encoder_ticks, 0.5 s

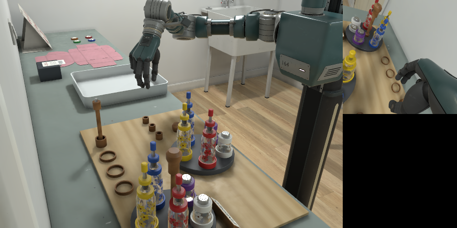R joints 82 45 -64 97 81 -75 9, 591 -102 258, -1 0 -100, 76 65 -1, 44, tips 15 17 124, 24 76 126, 6 76 126, -10 41 65, -21 39 59. Torso joints 627. Base. Camera 930 747 621, -39 -79 -47, -90 44 0
2981,2561,1325,3148,2970,1193,2151,44,15,17,124,24,76,126,6,76,126,-10,41,65,-21,39,59,627,0,0,2048

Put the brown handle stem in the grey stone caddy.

3000,2472,1312,2830,2982,1232,1950,43,15,18,125,24,76,125,6,76,125,-10,41,65,-21,39,60,625,0,0,2048
